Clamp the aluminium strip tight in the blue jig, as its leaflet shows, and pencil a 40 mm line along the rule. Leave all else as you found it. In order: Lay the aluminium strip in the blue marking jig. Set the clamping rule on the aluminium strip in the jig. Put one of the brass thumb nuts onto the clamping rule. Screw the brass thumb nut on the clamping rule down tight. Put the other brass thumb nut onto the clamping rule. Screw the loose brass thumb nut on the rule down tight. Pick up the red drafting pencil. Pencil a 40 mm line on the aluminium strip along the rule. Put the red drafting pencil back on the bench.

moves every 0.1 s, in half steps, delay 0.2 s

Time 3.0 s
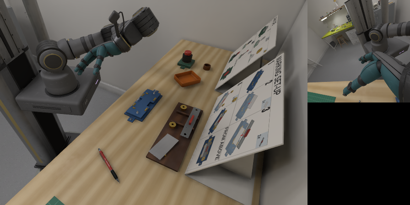C542 R454573365457545422428535560080t513490603i518589604m503590605e460581446

hold
R500496500
R500486500e500486500
R500470500e500470500
R500452497e500454500
R500438497e500440497
R500432497e500438497
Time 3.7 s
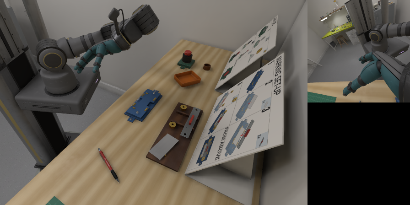C542 R454571365457545422428535560080t513490603i518589604m503590605e460580446

R501430498e500436497
R500434500e501438498
R500434500e500436500
R498436499e500436500
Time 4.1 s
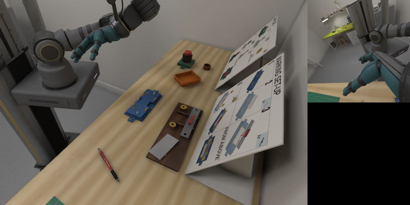C542 R454561365457545422428535560080t513490603i518589604m503590605e460571445

R500438497e500436500
R501436498e500436500
R501438498e500436500
R501438498e500438500
